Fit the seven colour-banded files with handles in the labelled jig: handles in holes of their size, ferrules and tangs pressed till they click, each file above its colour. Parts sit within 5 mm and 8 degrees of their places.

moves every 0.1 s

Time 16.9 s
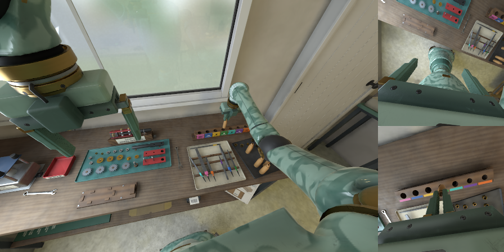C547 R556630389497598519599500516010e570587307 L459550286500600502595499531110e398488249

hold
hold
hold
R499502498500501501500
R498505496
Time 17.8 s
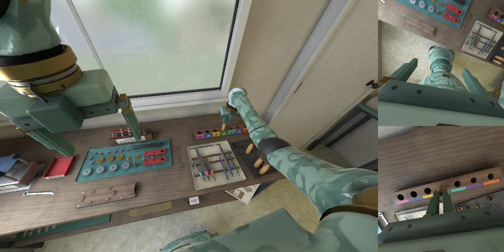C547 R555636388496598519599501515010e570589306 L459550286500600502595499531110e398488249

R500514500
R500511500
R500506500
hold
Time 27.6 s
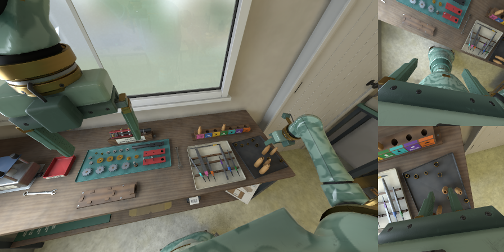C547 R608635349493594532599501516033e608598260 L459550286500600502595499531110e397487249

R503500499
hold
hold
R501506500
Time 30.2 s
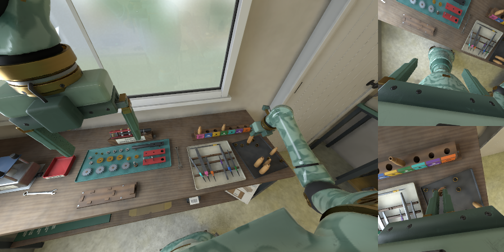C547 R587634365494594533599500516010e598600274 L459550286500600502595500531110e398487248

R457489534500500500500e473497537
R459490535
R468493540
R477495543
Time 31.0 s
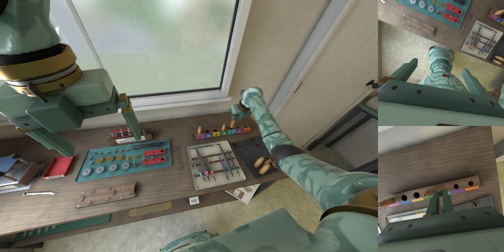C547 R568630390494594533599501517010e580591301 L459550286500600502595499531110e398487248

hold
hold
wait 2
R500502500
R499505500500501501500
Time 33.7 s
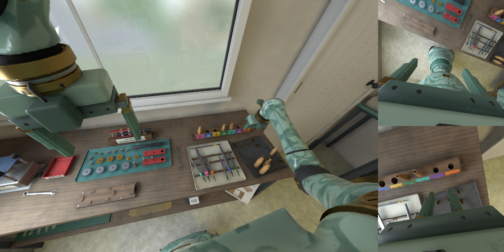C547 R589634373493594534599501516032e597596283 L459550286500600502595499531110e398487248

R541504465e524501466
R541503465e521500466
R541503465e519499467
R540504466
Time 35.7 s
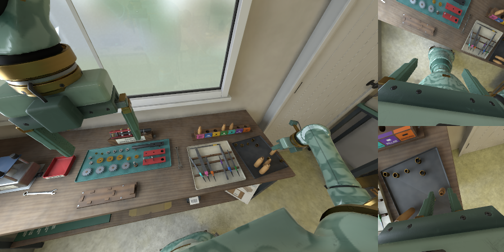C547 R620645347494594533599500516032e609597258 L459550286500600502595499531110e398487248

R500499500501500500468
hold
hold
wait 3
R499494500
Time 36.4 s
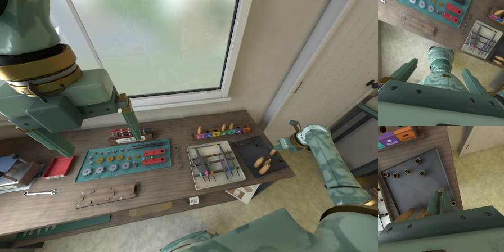C547 R620645347494594534599500516008e609597257 L459550286500600502595499531110e398487248

R496489503e500499504
R486486512500501500500e497500513
R474487523500503500500e493501522
R465488531500504500500e489501530
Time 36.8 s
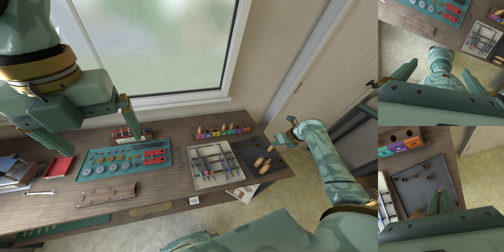C547 R616641351495594534599500515008e607597262 L459550286500600502595499531110e398487249

R460489535500504501500e485501535
R459489536500504501500e481501537
R458489537500504500500
R459490537501504500500
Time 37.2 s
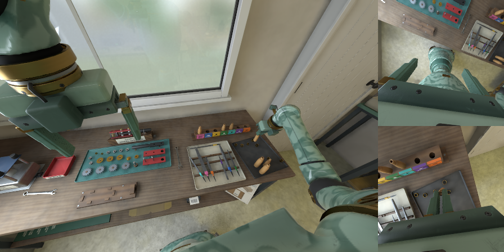C547 R599636366496594533600501509008e600597278 L459550286500600502595500531110e398487248

R461490539501504501500
R469492543501503501500
R478495545501502500500
R487498536
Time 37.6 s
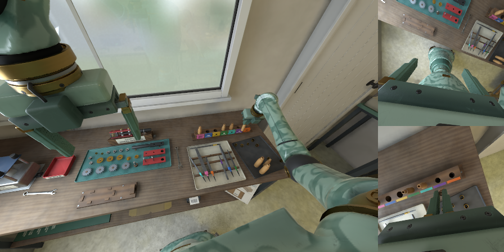C547 R583633385497594534600501504008e588593295 L459550286500600502595499531110e398487248

R494499524
R498499512
hold
hold
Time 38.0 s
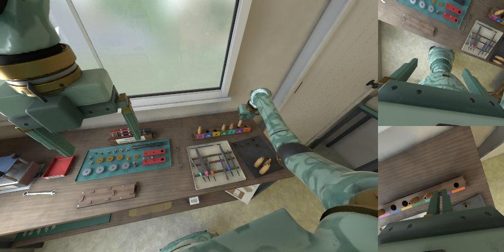C547 R581632392498594534600501504008e584589301 L459550286500600502595499531110e398487248

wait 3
R501500499
hold
hold
R500500500
hold
hold
R499502499
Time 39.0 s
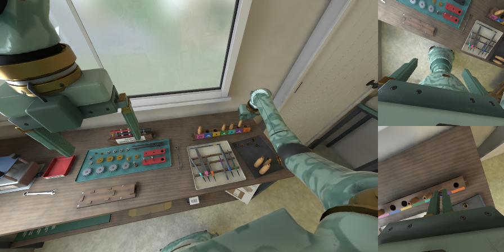C547 R582633392498594534600501504008e585589301 L459550286500600502595499531110e398487248

R498505499
R498509500
R499512500
R500514500
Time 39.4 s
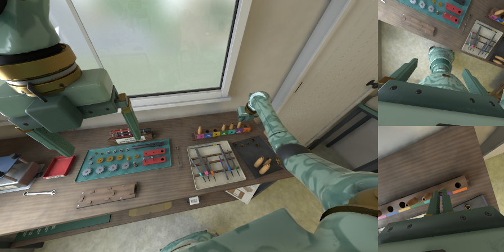C547 R581637392497594534600501504008e584589301 L459550286500600502595499531110e398487248

R501515499
R500514499
R500512499
R500506500
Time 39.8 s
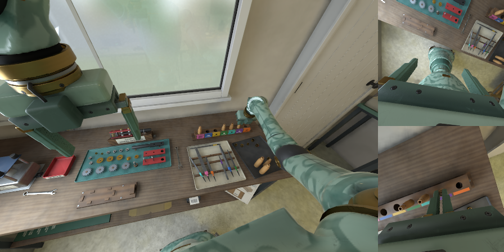C547 R581643392498594534600501504008e583590300 L459550286500600502595499531110e398487248

hold
hold
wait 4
R499499500500501500514
R500497500500501500524
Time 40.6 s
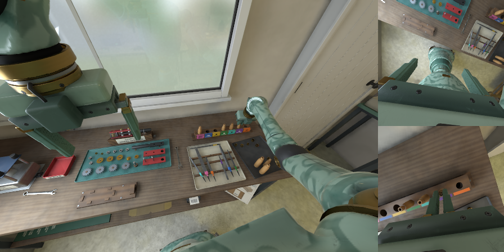C547 R581643392498594534600501503026e583590300 L459550286500600502595499531110e398487248

R500493499
R501489496
R505490485500499500500
R510492472500498500500
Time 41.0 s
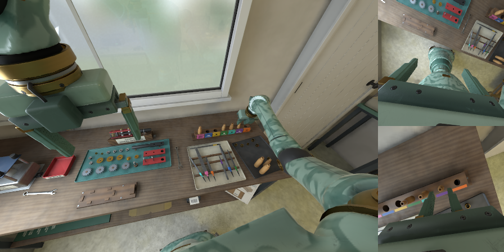C547 R582639388498594535600501504032e585592298 L459550286500600502595499531110e398487248

R513495460499497500500
R515497453499497500500
R517499450499497500500
R517500450500497500500e524510453
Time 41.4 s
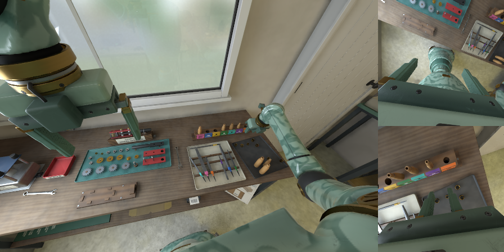C547 R589638369497594534600501508032e596598281 L459550286500600502595499531110e398487248

R517499449500496500500e522507452
R516499449499496501500
R516500449499497501500
R517500450499497500500
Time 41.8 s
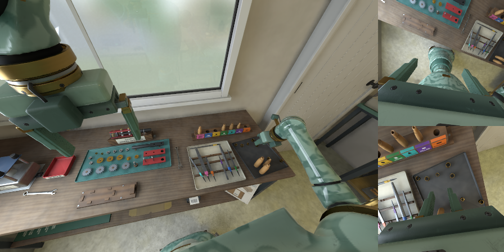C547 R596638348495594534599501512032e605600260 L459550286500600502595499531110e398487248

R516499451499497500500e510497452
R515499454499497500500e505497456
R512500465
R508500477499499500500
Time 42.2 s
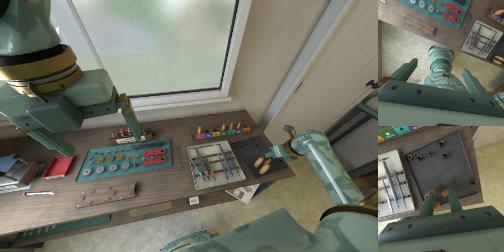C547 R602637331494594534599501516032e608598242 L459550286500600502595499531110e398488249

R504500489
hold
hold
hold
R500507500
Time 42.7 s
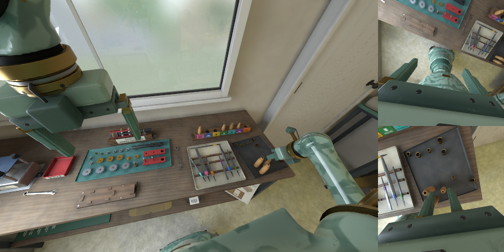C547 R602637329494594533599501516032e609598240 L459550286500600502595499531110e398487249

R501514500
R502518500501500500500
R502516500
R501510499
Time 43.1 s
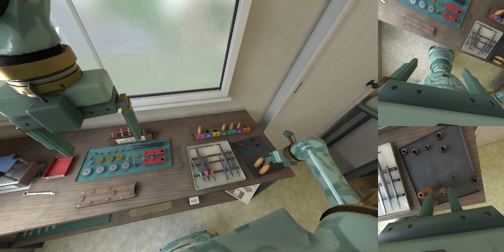C547 R603644330494594534599501516032e606600239 L459550286500600502595499531110e398487249

R500503499
hold
R500499500500500499468
hold
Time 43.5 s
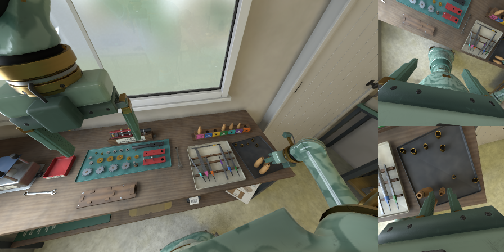C547 R603645329494594534599500516031e606600238 L459550286500600502595499531110e398487249

hold
hold
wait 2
R500495500
R499490503
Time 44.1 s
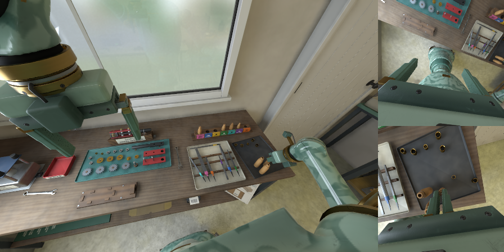C547 R603644330495594534599500516008e606600239 L459550286500600502595499531110e398487249

R498487515500502500500e502500517
R497488529500504501500
R496490542500506500500
R495491548500507500500
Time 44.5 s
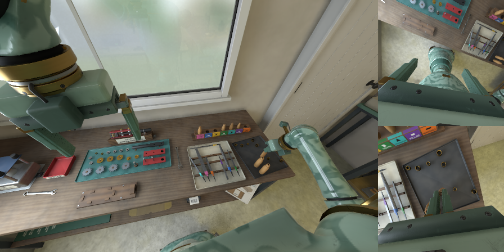C547 R601639343496594534600500510008e607600250 L459550286500600502595499531110e398488249

R495490551500508500500e492499552
R495490551501508500500
R494490551501508500500
R494490552501508500500
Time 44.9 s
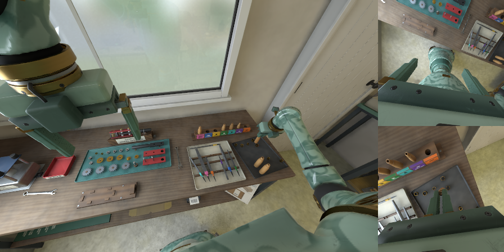C547 R599635365500594533600501498008e603598272 L459550286500600502595499531110e398487248

R494491552501507500500
R494492552501506500500
R493494551501504500500
R492497546501503500500
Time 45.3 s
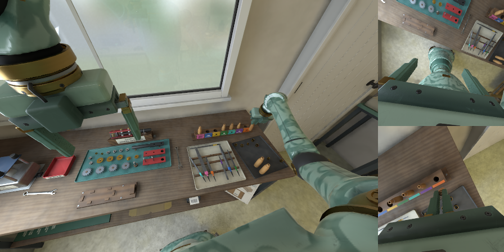C547 R597633384502594533600501491008e594591293 L459550286500600502595499531110e398487248

R493498535
R495499523
R497499511
hold
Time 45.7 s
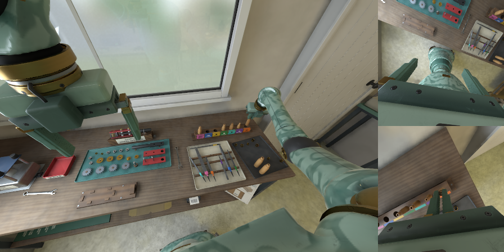C547 R595632395502594534599501490008e588584304 L459550286500600502595499531110e398487248

hold
R500500499
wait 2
R499503499
R498506499499499500500
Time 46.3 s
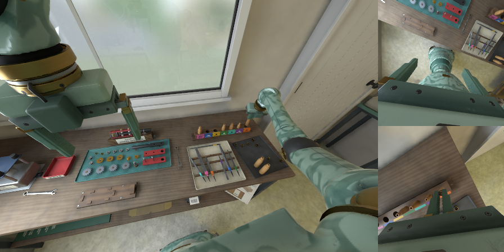C547 R594633394502594534600501490008e588584303 L459550286500600502595499531110e398487248

R498510499
R499513500
R500515500
R500515500
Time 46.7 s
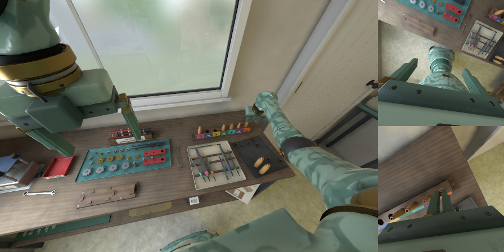C547 R594638394502594533600501491008e586584304 L459550286500600502595499531110e398487248

R500514499
R500511499
R500506499
hold
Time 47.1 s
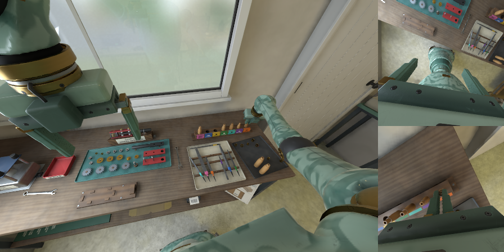C547 R594643394502594533600501491008e585585304 L459550286500600502595499531110e398487249

hold
R500500500500500500514
R500498500500500500528
R500494499
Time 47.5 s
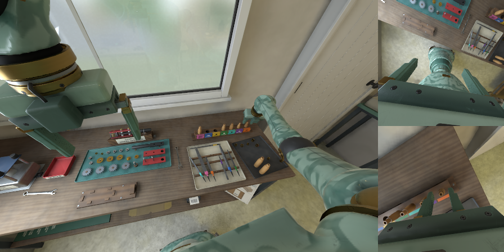C547 R594643394502594533600501491036e585585304 L459550286500600502595499531110e398487248

R500489497
R499489485499498500500
R498490471498497500500
R498493459497495500500
